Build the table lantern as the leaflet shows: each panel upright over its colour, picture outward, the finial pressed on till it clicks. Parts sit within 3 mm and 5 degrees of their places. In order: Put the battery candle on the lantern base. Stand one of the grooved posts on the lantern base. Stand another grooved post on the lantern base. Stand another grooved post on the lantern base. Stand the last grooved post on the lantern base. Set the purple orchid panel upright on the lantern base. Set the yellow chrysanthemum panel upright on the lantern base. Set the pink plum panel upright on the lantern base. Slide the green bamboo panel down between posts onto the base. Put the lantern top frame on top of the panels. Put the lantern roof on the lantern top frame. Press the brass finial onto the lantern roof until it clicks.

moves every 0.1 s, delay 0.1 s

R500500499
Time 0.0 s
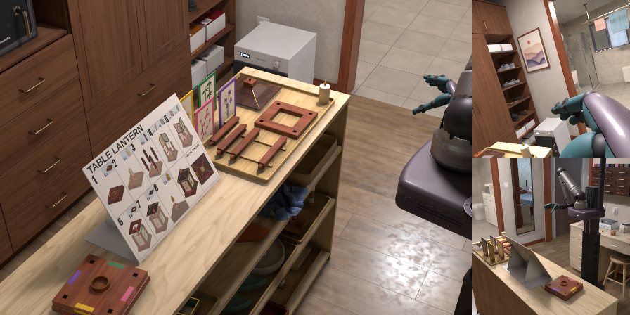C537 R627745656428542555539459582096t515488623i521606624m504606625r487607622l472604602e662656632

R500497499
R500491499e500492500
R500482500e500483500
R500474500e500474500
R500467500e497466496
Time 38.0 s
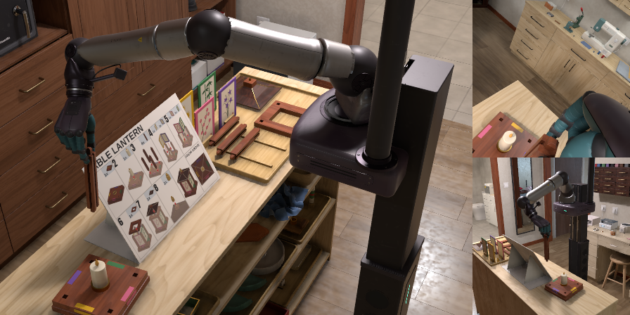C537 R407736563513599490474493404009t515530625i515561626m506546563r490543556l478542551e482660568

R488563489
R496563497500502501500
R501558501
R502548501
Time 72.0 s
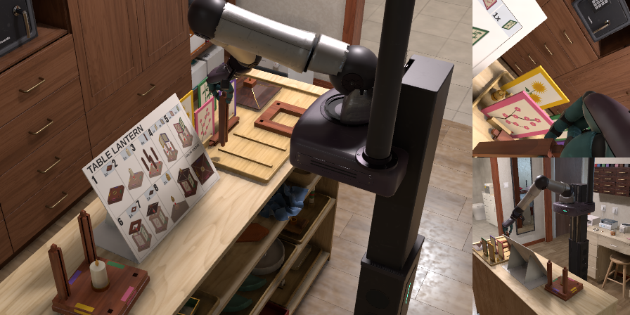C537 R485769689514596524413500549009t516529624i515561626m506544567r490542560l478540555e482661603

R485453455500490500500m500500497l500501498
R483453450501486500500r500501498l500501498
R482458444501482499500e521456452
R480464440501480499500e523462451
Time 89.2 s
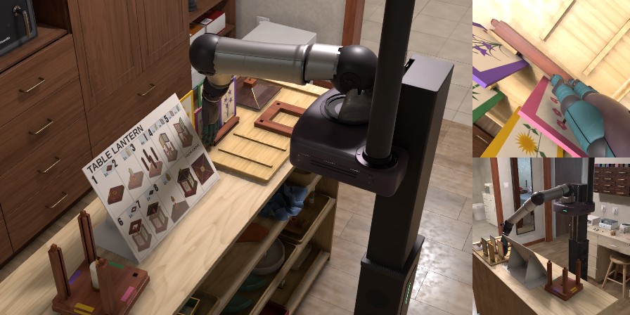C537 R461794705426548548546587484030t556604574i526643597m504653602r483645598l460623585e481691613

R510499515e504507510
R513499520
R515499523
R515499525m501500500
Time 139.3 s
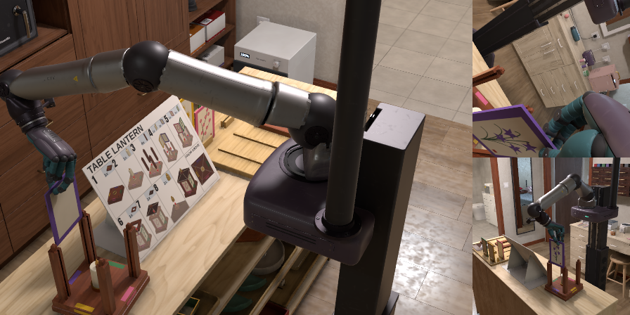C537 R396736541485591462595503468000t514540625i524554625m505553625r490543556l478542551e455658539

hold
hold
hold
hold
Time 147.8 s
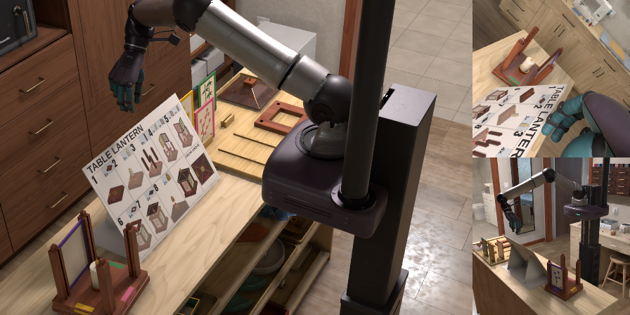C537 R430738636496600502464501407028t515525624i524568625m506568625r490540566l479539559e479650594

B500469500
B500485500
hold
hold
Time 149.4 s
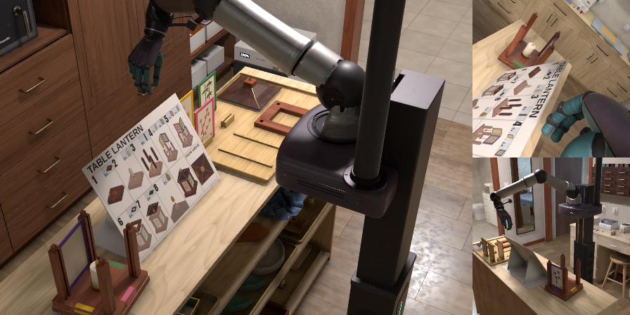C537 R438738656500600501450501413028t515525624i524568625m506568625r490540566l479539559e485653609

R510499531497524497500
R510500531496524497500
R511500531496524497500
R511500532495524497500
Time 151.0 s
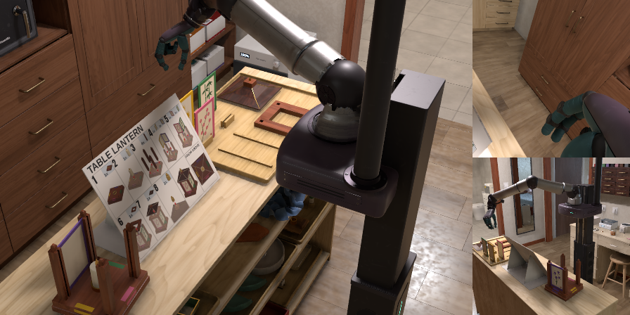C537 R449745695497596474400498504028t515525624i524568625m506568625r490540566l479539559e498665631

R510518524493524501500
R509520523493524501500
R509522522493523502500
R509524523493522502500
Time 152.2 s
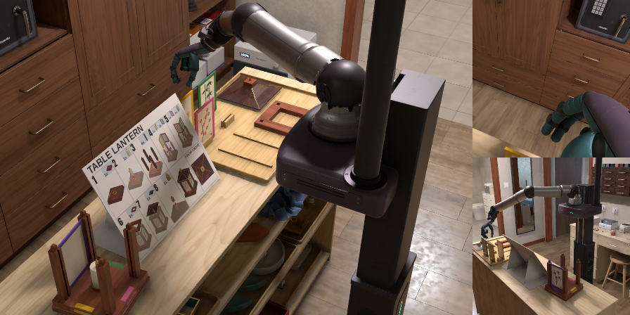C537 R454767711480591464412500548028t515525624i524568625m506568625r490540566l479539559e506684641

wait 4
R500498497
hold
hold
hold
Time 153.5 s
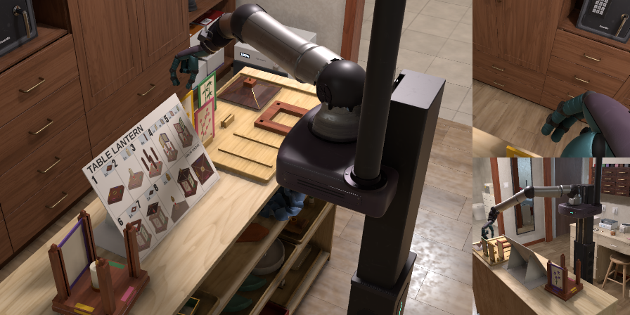C537 R453770710480591464412500548028t515525624i524568625m506568625r490540566l479539559e505685640

R496535491
R497528492
R498518495
hold
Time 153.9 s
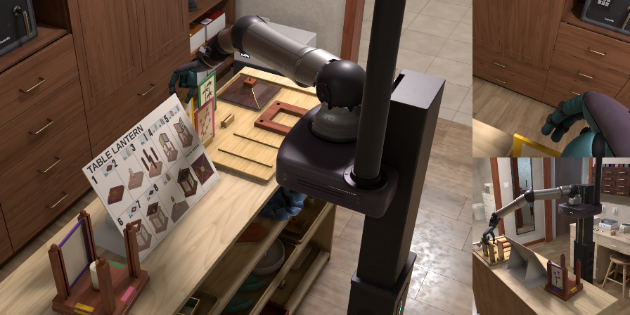C537 R452781707480591464412500548028t515525624i524568625m506568625r490540566l479539559e506693641

hold
hold
hold
Rt500506500i500496500m500495500
hold
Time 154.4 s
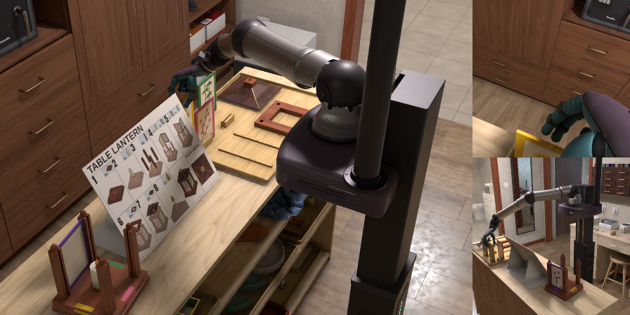C537 R451784707480591464412500548028t515525624i524568625m506568625r490540566l479539559e506695641

Ri500496500m500495500
Rt500505500i500496500m500495500
Rt500504500i500496500m500495500
Rt500504500i500496500m500495500
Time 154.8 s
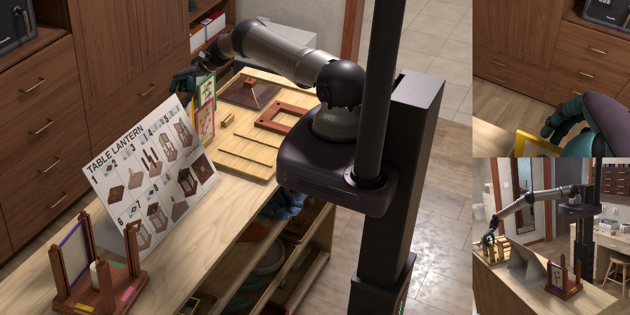C537 R451784707480591464412500548015t515532625i524563625m506561625r490540566l479539559e506695641

Rt500505500i500496500m500495500
Rt500505500i500496500m500495500
Rt500505500i500496500m500495500
Rt500505500i500496500m500495500
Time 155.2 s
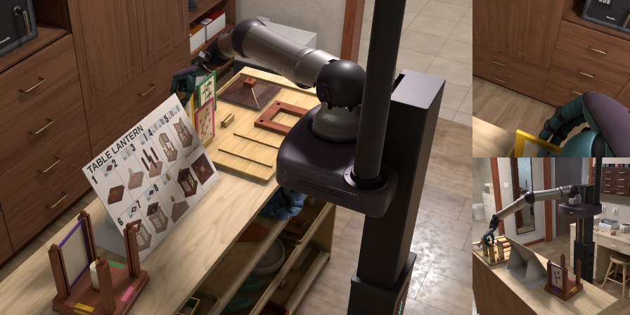C537 R451784707480591464412500548005t515537625i524558625m506556625r490540566l479539559e506695641

Rt500500499i500496500m500500499
Ri500495500m500500499
Rt500504499i500498500m500497499
Rt500512497i499498499m499494498r500500499
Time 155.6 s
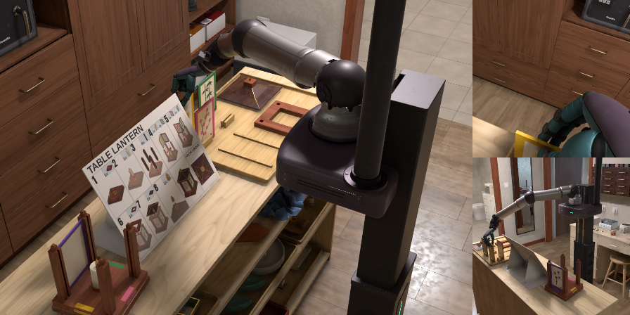C537 R451784707480591464412500548002t515537625i524554626m507555625r490540566l479539559e506695641

Rt501518495i498496498m499492497r500500497l500500498
Rt502521492i498493496m499490495l501500497
R501498498t502519493r500500497
R501494498r500500497l501501497
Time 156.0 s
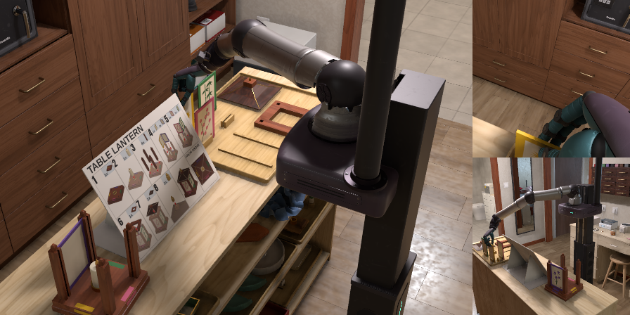C537 R451784707480591464412499548000t515540625i524554625m507554626r490540563l479539557e506694641

R501487498
R501480499r500500497l500500498
R500474499r500501497l500500498
R501473499
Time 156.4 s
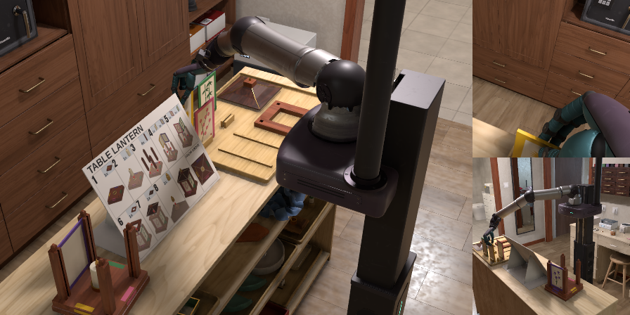C537 R451780707480591464412499548000t515540625i524554625m507554626r490540560l479540554e505690640

R500475499r500501498l500501498
R501482499
hold
Rm499489494r499501499l500501499
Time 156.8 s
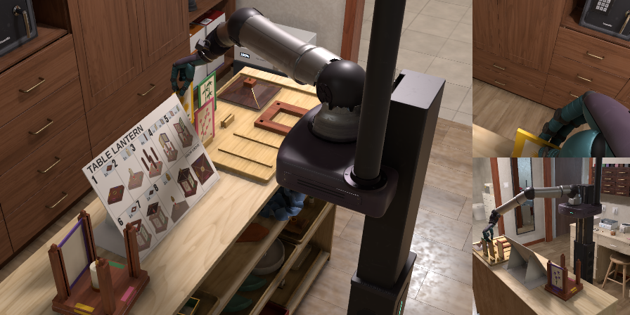C537 R451773707480591464412499548000t515540625i524554625m507554626r490541558l479540552e503685639

hold
hold
R499487494r500501499
R498474489500501500500
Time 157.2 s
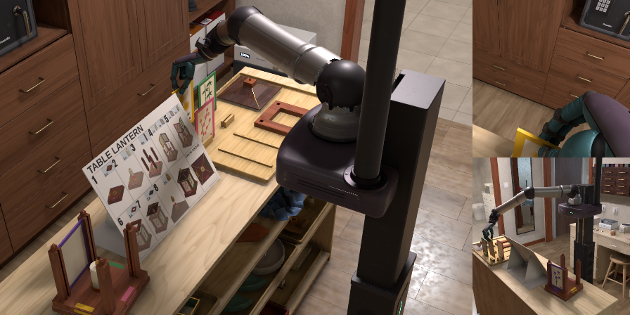C537 R451773707480591464412500548000t516540625i524554625m508553625r490542557l478541551e503684639

R496458482501502501500
R496448477502503502500e485442476
R495439473503505503500
R495435471504507504500
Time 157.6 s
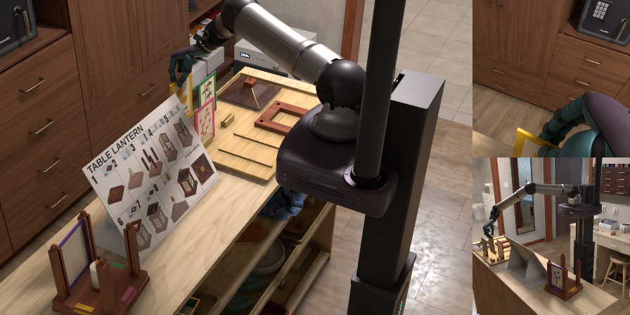C537 R450762703478591465413498550000t516540625i524554625m508553625r490543556l478541551e499673634

R495433470504510505500
R495432469504512506500
R494433467503513507500
R493435464502514508500
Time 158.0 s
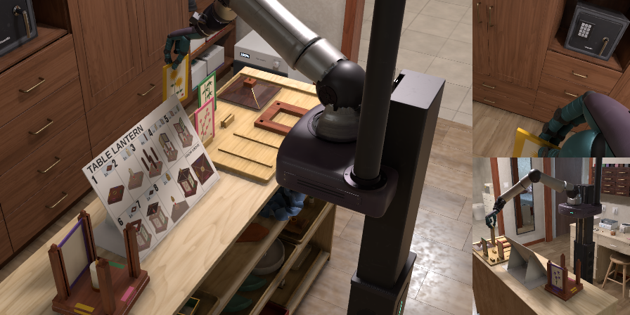C537 R448738693468591474421490560000t516540625i524554625m508553625r490543556l478541551e497644618

R492440459501514508500
R491444454501514508500
R489450448500515507500
R487455444499515507500
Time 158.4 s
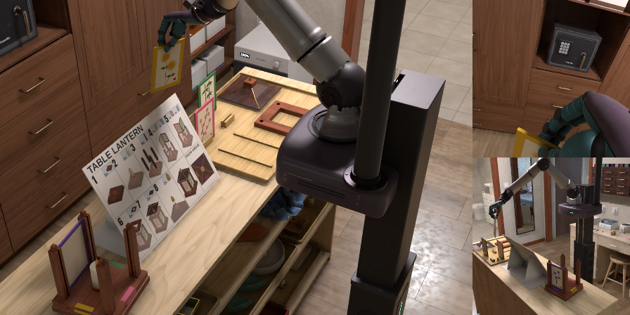C537 R445721682458588480431483570000t516540625i524554625m508553625r490543556l478541551e500630605

R486463439498515507500i498493498m497488494
R485471435497515507500
R484480432496515506500e525473444
R484486430495516505500e520480443
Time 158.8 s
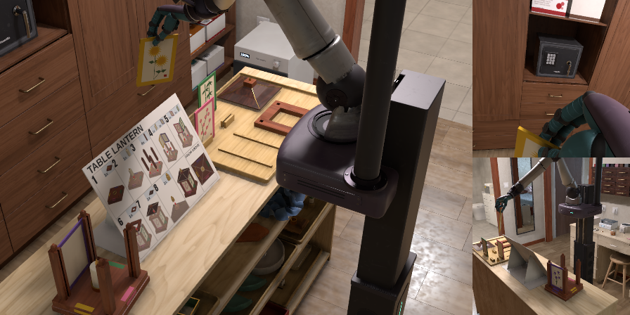C537 R440707664448584487446478581000t516540625i523555625m506552625r490543556l478541551e508616586

R484493429494516504500e514488441
R484497428494516503500e509495436
R483500428494516502500e504503430
R482500428493516502500t501518493m499490494e502511423
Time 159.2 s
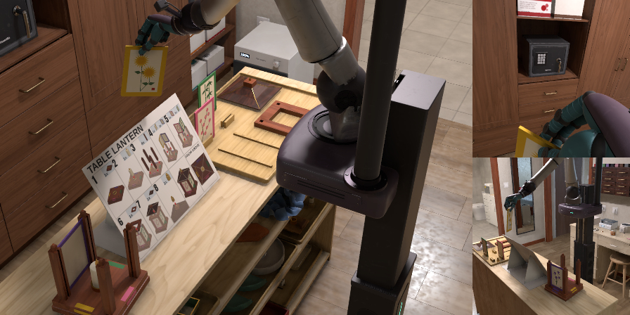C537 R433704638441581494465482592000t516540625i523555626m506552625r490543556l478541551e514611561

R482501427493515501500
R482501427493515501500
R481501427494515500500
R481502428494516499500
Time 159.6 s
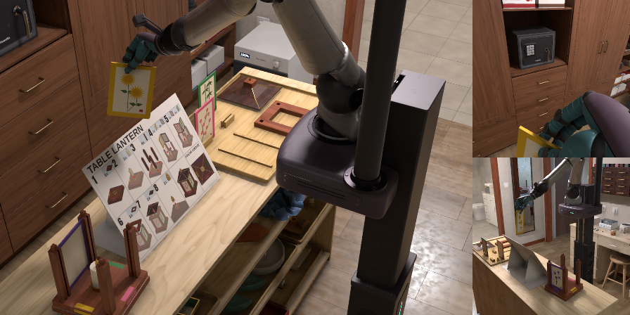C537 R428704618440580497480488597000t516540625i523555626m504552625r490543556l478541551e514615542

R481504429494516498500
R481506429494515497500
R482508429494515495500
R482509430494515494500e502528467
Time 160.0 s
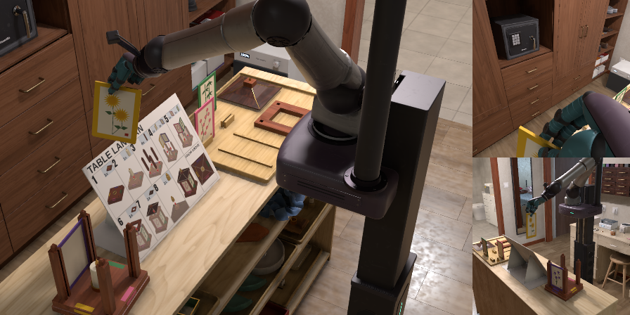C537 R421706592442581503499496600000t516540625i523555626m504552625r490543556l478541551e518628517

R482511430495514493500t500518493i499491496m501491495e496527474
R481513431496514492500
R481515431496514491500
R481517432497513490500
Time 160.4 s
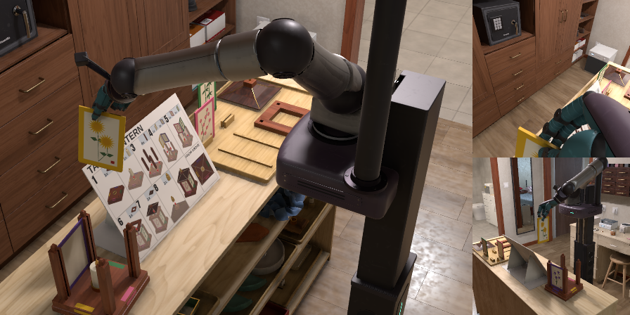C537 R416710572448585507513500599000t515540625i524555625m506553625r490543556l478541551e517634510

R482519432498512490500
R482520433498510490500
R482521434499508492500
R482522436499506493500
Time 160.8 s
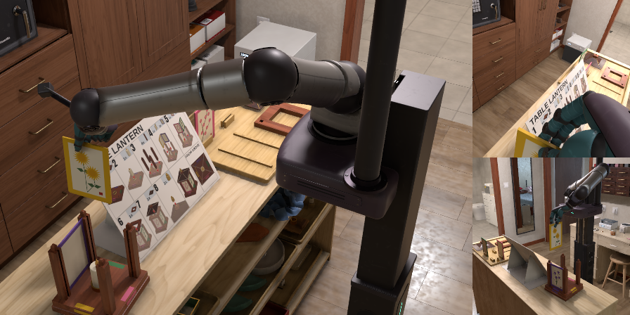C537 R409717547461591512529500596000t515540625i524554625m506553625r490543556l478541551e508649506

R484523441500504495500
R487523449
R492524465
R496524479
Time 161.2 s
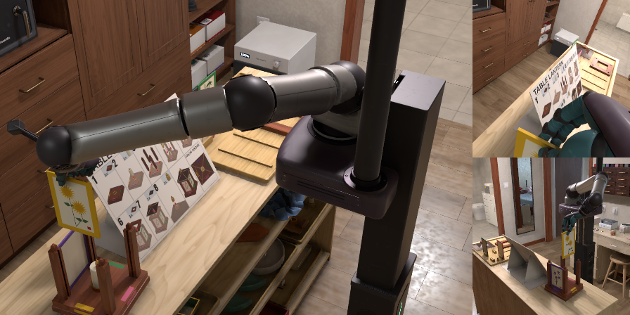C537 R404724530466593514533498594000t515540625i524554625m506553625r490543556l478541551e501659506

R499517491499500500500
hold
R501502500
hold
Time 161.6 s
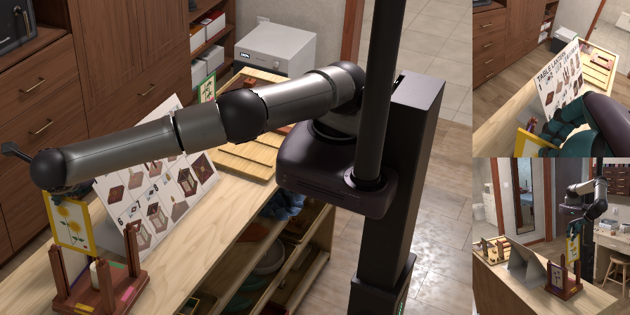C537 R403730524467593514534498594000t515540625i524554625m506553625r490543556l478541551e499664506

hold
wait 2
R502499502
R503499503
hold
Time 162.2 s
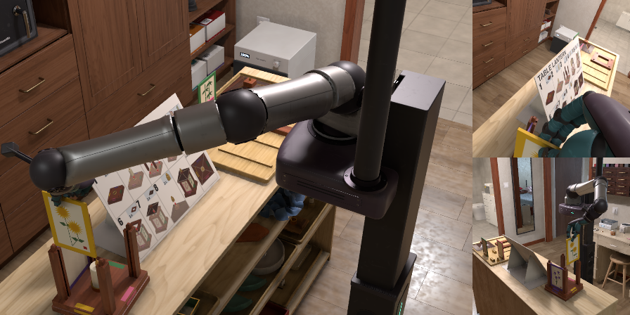C537 R403730524467593514533498594000t515540625i524554625m506553625r490543556l478541551e499664506

hold
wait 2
R502500500
R503502501501499501500
R503505501501497502500t500517493i498493497m499489494
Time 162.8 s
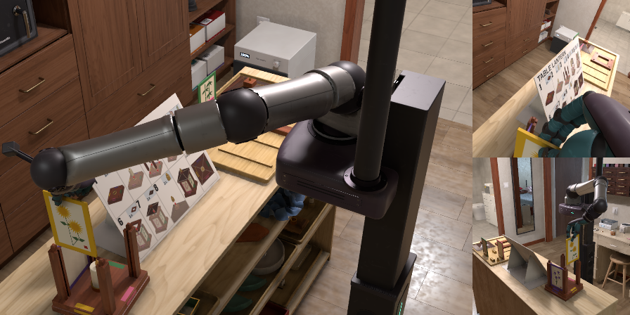C537 R403731525466593514533498594000t515540625i524554625m506553625r490543556l478541551e499664506

R504506501502496502500
R504506500
R503506501501498501500
R502506500
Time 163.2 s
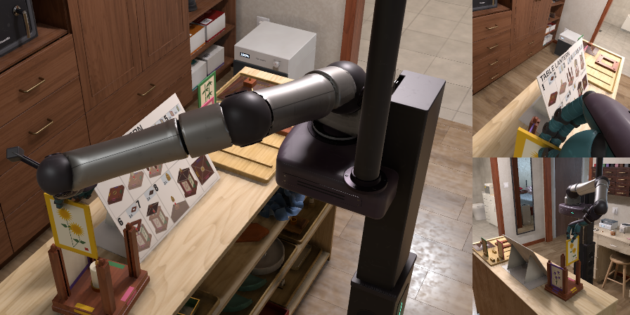C537 R404733525464592514530497595000t515540625i524554625m507553625r490543556l478541551e501665504

R502506500
R502506500
R502506501
R502506501
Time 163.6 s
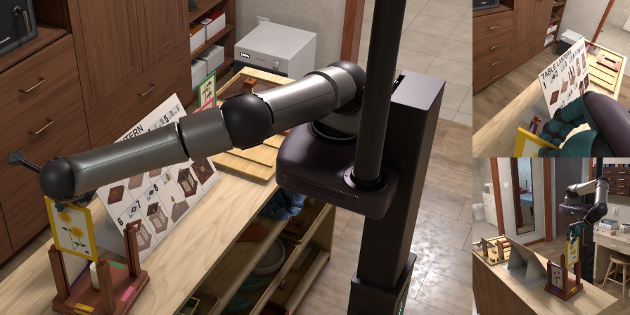C537 R404735525464592514529497596000t515540625i524554625m507553625r490543556l478541551e501665503

R502506501
R502505501
hold
R502502500
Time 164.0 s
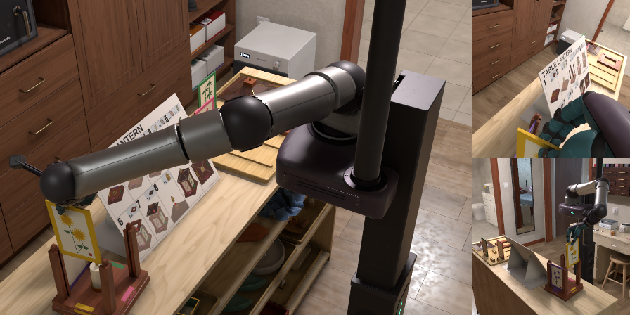C537 R404737525464592514530497595000t515540625i524555625m507553625r490543556l478541551e501666503

hold
hold
R502499500
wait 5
R502494501
R502489501
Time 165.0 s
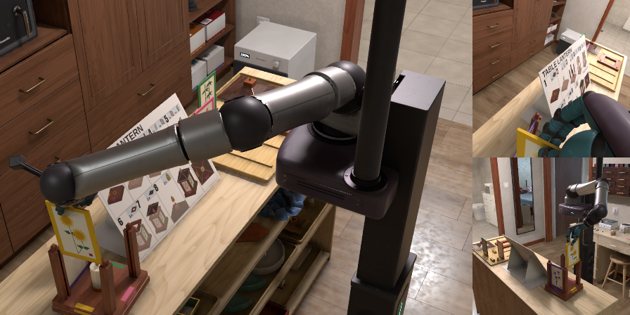C537 R404737525464592514529497596000t516540625i524555625m507553625r490543556l478541551e501667503

R502485501
R502485501
R502488501
hold
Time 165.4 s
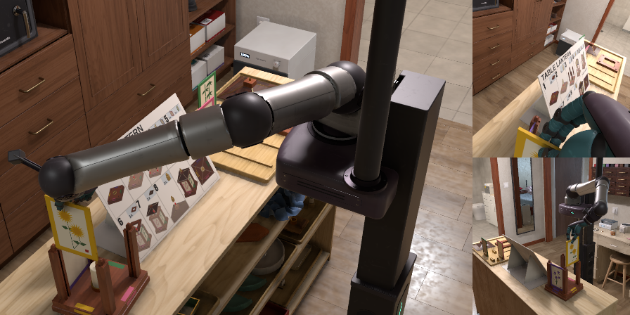C537 R404733525464592514529497596000t516540625i524554625m507553625r490543556l478541551e501664504

hold
hold
hold
hold
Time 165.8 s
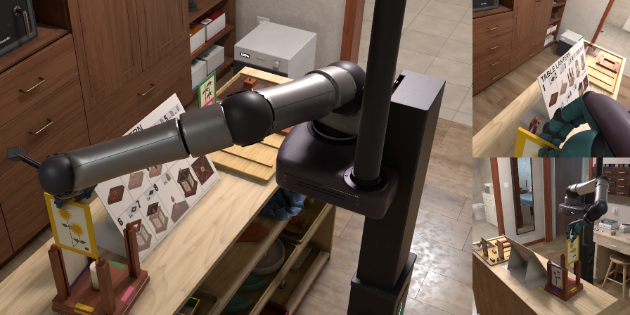C537 R404732525464592514530497595000t516540625i524554625m507553625r490543556l478541551e501664504

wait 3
R502500500500499501500
R502502500501497501500
R502504500
R502505501
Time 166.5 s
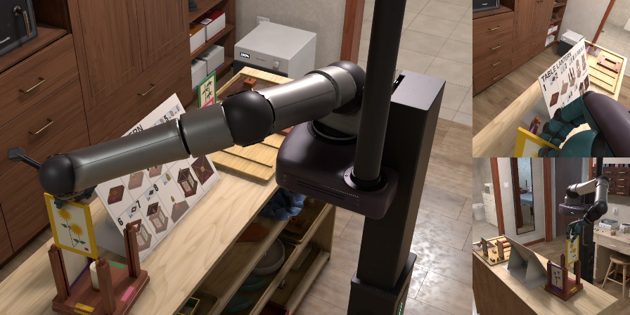C537 R404733525463592514529497596000t516540625i524554625m507553625r490543556l478541551e502664503

R501506501
R501506501
R502506501
R502505501
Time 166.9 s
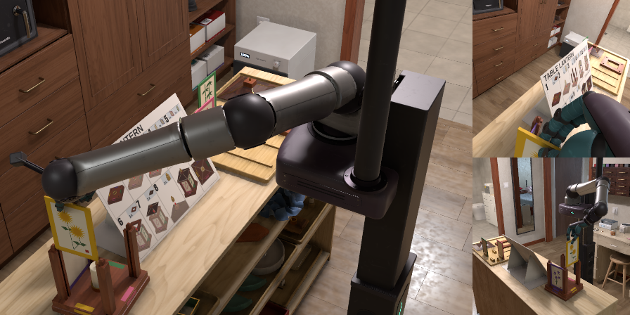C537 R404735525463592514527496596000t516540625i524554625m507553625r490543556l478541551e502665503

R502506501t500517494i499493498m498488493
R502506500
hold
hold
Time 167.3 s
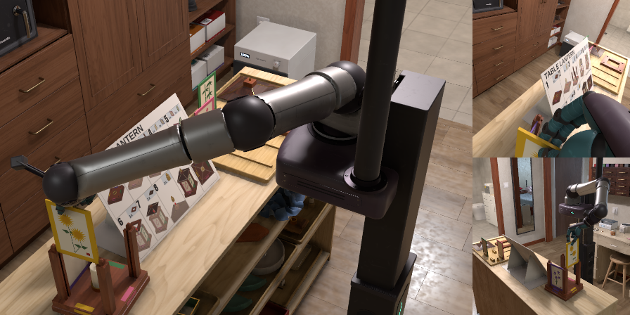C537 R404737525463592514527496596000t515539625i524554625m506552625r490543556l478541551e502666503

R502500501
hold
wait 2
R502493500
R502487500
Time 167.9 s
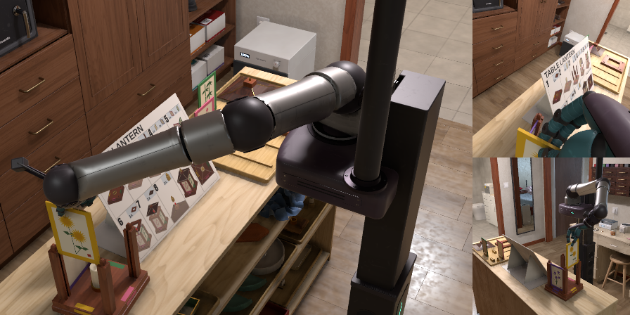C537 R404738525463592514527496596000t515539625i524554625m506552625r490543556l478541551e502666502

R502482501
R502482501
R502487501
hold
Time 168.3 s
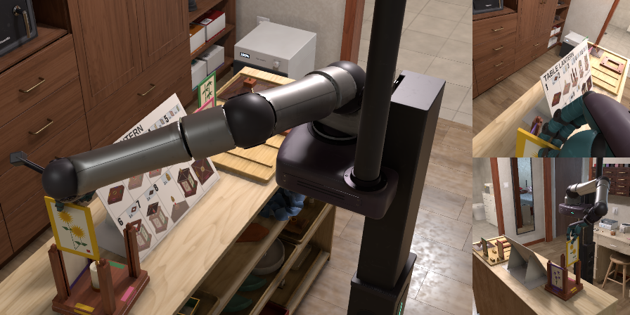C537 R404733525463592514527497596000t515539625i524554625m506552625r490543556l478541551e502664503

Ri498493497m500489494
hold
R501498501
hold
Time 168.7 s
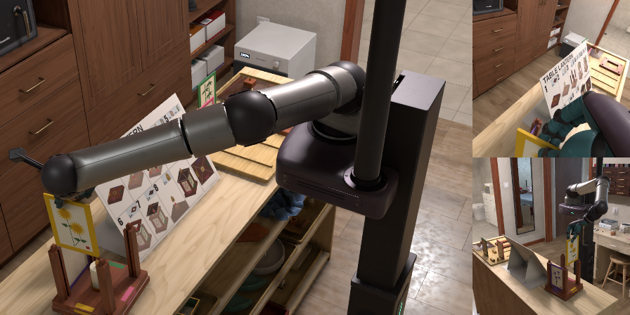C537 R404732525463592514527496596000t516539625i524554625m509552625r490543556l478541551e503663503

R502500501
R502502501498500501500
R503504501498501502500
R503505501
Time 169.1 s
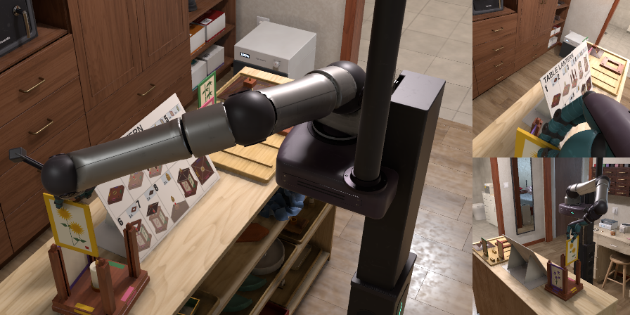C537 R404733525462592513527498596000t516539625i524554625m509552625r490543556l478541551e503663503

R502506501499500501500
R502506500
R502506500
R502506501
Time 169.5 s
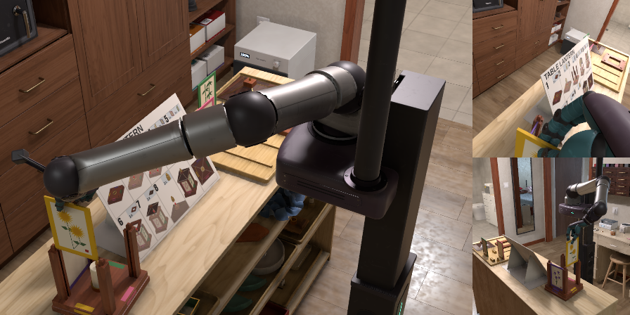C537 R404735525462592512527499596000t516539625i524554625m509552625r490543556l478541551e503664503

R502506501
R502506501
R502505501
hold
